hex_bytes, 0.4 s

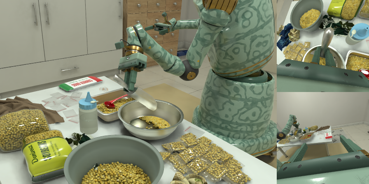R 109 316 1724, -67 7 -73, -74 -2 68, 110. L -22 370 878, -11 79 -60, -63 41 66, 17. Camera 559, 1 40 92, 100 -3 0

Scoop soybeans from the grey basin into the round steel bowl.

80080080080080080000070283472B95AB47707FFF
